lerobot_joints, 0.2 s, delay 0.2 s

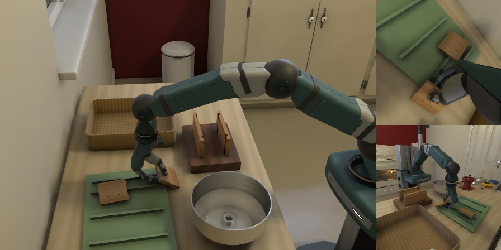R joints 18 53 60 65 -14, 636 -182 37, -58 4 -81, 81 -6 -58, 13, tips 16 28 126, 25 49 121, 3 62 127. Torso joints 480. Base. Camera 774 697 853, -20 -79 -58, -97 24 1
{"j1.pos": 18.2, "j2.pos": 52.8, "j3.pos": 60.4, "j4.pos": 65.1, "j5.pos": -14.0, "grip.pos": 14, "thumb_x.pos": 16.1, "thumb_y.pos": 27.6, "thumb_z.pos": 126.0, "index_x.pos": 24.8, "index_y.pos": 49.5, "index_z.pos": 120.9, "middle_x.pos": 3.4, "middle_y.pos": 62.0, "middle_z.pos": 126.5, "t1.pos": 479.7, "forward.pos": 0.0, "left.pos": 0.0, "turn_left.pos": 0.0}

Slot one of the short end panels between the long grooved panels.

{"j1.pos": 18.3, "j2.pos": 50.3, "j3.pos": 62.2, "j4.pos": 65.7, "j5.pos": -14.1, "grip.pos": 0, "thumb_x.pos": 14.9, "thumb_y.pos": 40.5, "thumb_z.pos": 119.9, "index_x.pos": 19.7, "index_y.pos": 37.1, "index_z.pos": 114.0, "middle_x.pos": 3.4, "middle_y.pos": 62.0, "middle_z.pos": 126.5, "t1.pos": 479.7, "forward.pos": 0.0, "left.pos": 0.0, "turn_left.pos": 0.0}
